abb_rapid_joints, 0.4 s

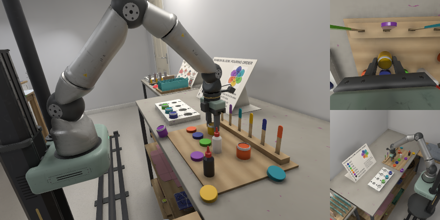R joints 28 41 29 100 -26 46 11, 571 -57 39, 0 0 -100, 7 -100 0, 43. Torso joints 493. Base. Camera 208 -686 383, 24 91 -33, 95 -29 -11
MoveAbsJ [27.6,41.2,29.3,99.6,-26.4,46.3,10.5], vmax, fine, tool0;
g_MoveTo 42.7;
Set_torso [492.9];
Set_base [0.0,0.0,0.0];

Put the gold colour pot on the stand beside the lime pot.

MoveAbsJ [25.6,35.2,32.7,101.2,-23.6,50.8,13.8], vmax, fine, tool0;
g_MoveTo 29.8;
Set_base [0.0,0.1,0.0];
